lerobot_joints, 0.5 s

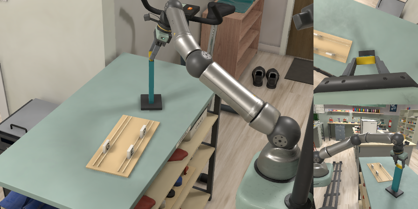R joints 0 62 -83 56 -94 -97 99, 681 -266 257, 34 19 -92, 47 -88 0, 53. Torso joints 522. Base. Camera -132 1418 1192, 36 -76 -54, -90 -43 1
{"j1.pos": -0.4, "j2.pos": 62.3, "j3.pos": -82.6, "j4.pos": 55.7, "j5.pos": -93.8, "j6.pos": -96.8, "j7.pos": 99.2, "grip.pos": 48, "t1.pos": 522.4, "forward.pos": 0.0, "left.pos": 0.0, "turn_left.pos": 0.0}

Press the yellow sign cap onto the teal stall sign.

{"j1.pos": -1.0, "j2.pos": 63.0, "j3.pos": -82.3, "j4.pos": 57.4, "j5.pos": -93.6, "j6.pos": -95.9, "j7.pos": 98.1, "grip.pos": 39, "t1.pos": 522.3, "forward.pos": 0.0, "left.pos": 0.1, "turn_left.pos": 0.0}
